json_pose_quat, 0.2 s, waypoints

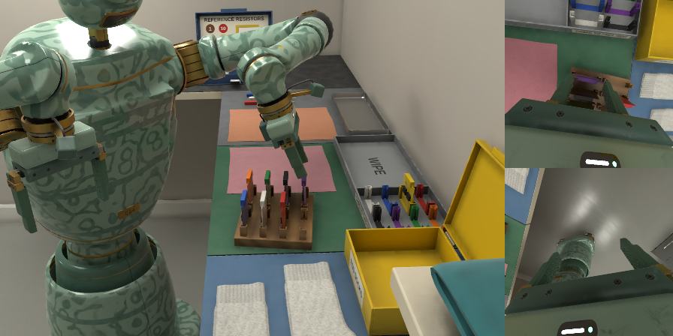R 417 -257 185, 0 0 -100, -2 -100 0, 110. L 517 195 117, 31 23 -93, 59 -81 0, 54. Base. Camera 1088 -557 595, -61 65 -46, 74 68 -2
{"right": {"position": [0.417, -0.257, 0.185], "rotation": [0.002, -1.000, 0.008, 0.000], "gripper": 0.110}, "left": {"position": [0.517, 0.195, 0.117], "rotation": [0.061, -0.933, -0.302, -0.184], "gripper": 0.054}, "base": [0.000, 0.000, 0.000]}

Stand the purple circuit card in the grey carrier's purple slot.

{"left": {"position": [0.518, 0.195, 0.103], "rotation": [0.064, -0.933, -0.301, -0.187]}}
